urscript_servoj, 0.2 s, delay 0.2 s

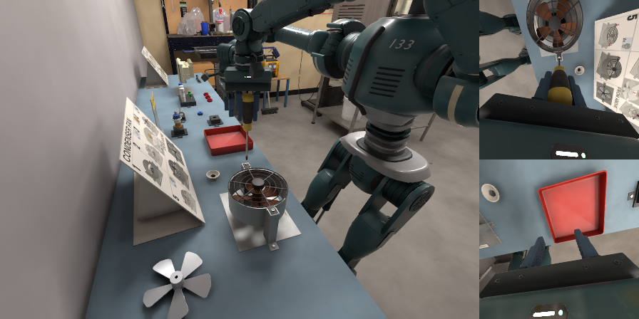R joints 116 68 -123 111 -85 79 40, 411 -343 182, -1 -1 -100, -2 -100 1, 58. L joints 126 -3 -121 81 -46 70 133, 441 -56 276, 0 1 -100, 93 -37 0, 30. Torso joints 445. Base. Camera 637 464 508, -26 -79 -56, -95 32 0
servoj([2.0266, 1.1932, -2.1526, 1.9336, -1.4752, 1.3806, 0.7023]) # right
rq_move(120) # right
servoj([2.2027, -0.0525, -2.1181, 1.4065, -0.8064, 1.2260, 2.3239]) # left
rq_move(186) # left
set_torso([0.445])
set_base([0.000, 0.000, 0.0000])

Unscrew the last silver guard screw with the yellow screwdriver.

servoj([2.1577, 0.0868, -1.9861, 1.4662, -0.9406, 1.3414, 1.5193]) # left
rq_move(255) # left
set_base([0.000, 0.000, -0.0002])
